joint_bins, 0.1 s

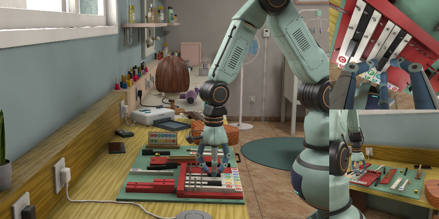R joints -21 17 126 -8 28 117, 327 139 55, -1 0 -100, 2 -100 0, 33, tips 0 -25 147, 21 12 147, -21 12 147. Torso joints 196. Base. Camera 371 1483 521, 8 -98 -20, -100 -8 -1

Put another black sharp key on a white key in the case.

133 122 131 130 130 121 78 128 128 128 127 128 128 128 128 128 128 128 128 128
